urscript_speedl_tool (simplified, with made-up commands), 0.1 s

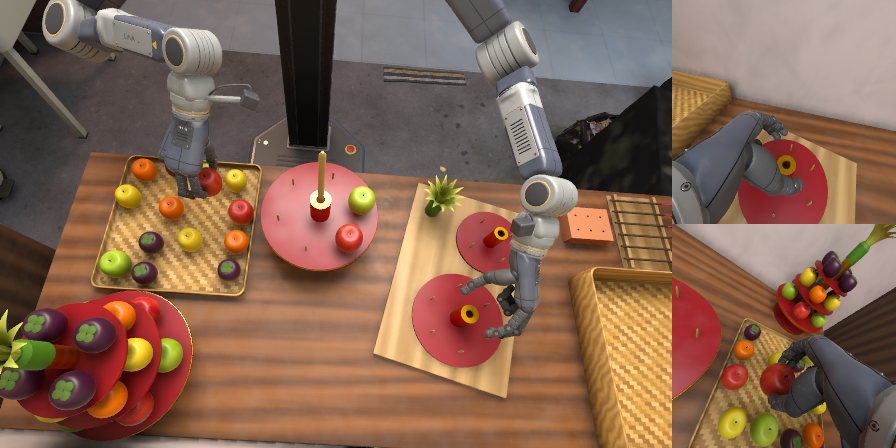R -219 659 353, 0 100 0, -30 0 -95, 45, tips 15 16 124, 24 77 126, 6 76 125, -10 42 57, -22 42 51. L 311 687 107, -57 77 -29, -46 0 89, 70, tips 15 -4 125, 24 -89 126, 7 -89 125, -10 -41 66, -22 -39 60. Base. Camera 809, 5 93 37, 100 -6 0

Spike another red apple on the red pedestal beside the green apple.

right: speedl(in_tool([0.194, -0.111, -0.026, 0.00, -0.01, -0.51]), a=5)
right: rq_move(173)
right: set_thumb([0.000, 0.000, 0.000])
right: set_index([0.000, 0.000, 0.000])
right: set_middle([0.000, 0.000, 0.000])
right: set_ring([0.000, 0.000, 0.000])
right: set_little([0.000, 0.000, 0.000])
left: speedl(in_tool([-0.003, -0.002, 0.000, 0.00, 0.00, 0.00]), a=5)
left: rq_move(71)
left: set_thumb([0.000, 0.000, 0.000])
left: set_index([0.000, 0.000, 0.000])
left: set_middle([0.000, 0.000, 0.000])
left: set_ring([0.000, 0.000, 0.000])
left: set_little([0.000, 0.000, 0.000])
set_base([0.000, 0.000, 0.00])
